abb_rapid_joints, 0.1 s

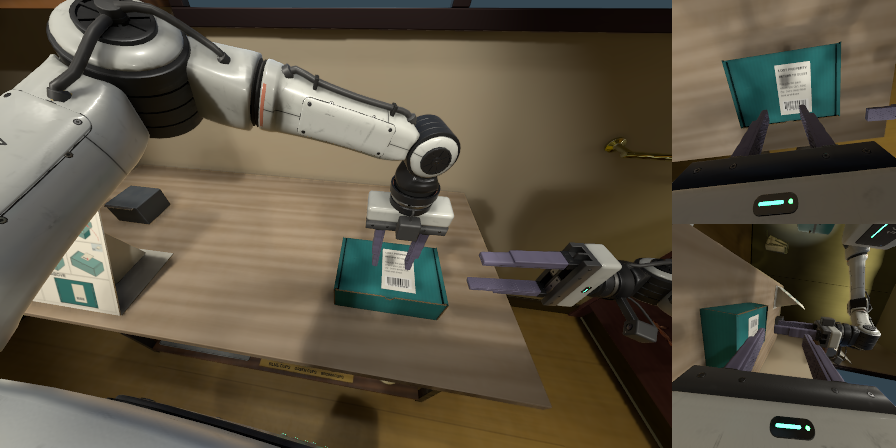R joints 41 63 -54 82 -24 78 -11, 434 -201 182, -6 99 -12, -1 12 99, 70. L joints 110 2 -112 85 111 -71 79, 449 -40 153, 5 0 -100, 6 -100 0, 57. Torso joints 370. Base. Head 12 45. Camera 149 16 542, 69 15 -71, 21 -98 0
T_ROB_R: MoveAbsJ [40.9,62.7,-54.2,81.6,-23.9,78.1,-11.0], vmax, fine, tool0;
T_ROB_R: g_MoveTo 70.2;
T_ROB_L: MoveAbsJ [110.3,2.0,-112.1,84.6,110.7,-71.3,79.2], vmax, fine, tool0;
T_ROB_L: g_MoveTo 56.9;
Set_torso [370.2];
Set_base [0.0,0.0,0.0];
Set_head [12.0,44.9];

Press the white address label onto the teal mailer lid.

T_ROB_R: MoveAbsJ [42.2,63.4,-53.5,81.5,-23.5,79.2,-9.3], vmax, fine, tool0;
T_ROB_R: g_MoveTo 71.8;
T_ROB_L: MoveAbsJ [116.0,10.6,-111.5,94.5,108.5,-72.2,80.8], vmax, fine, tool0;
T_ROB_L: g_MoveTo 69.8;
Set_head [11.9,44.9];
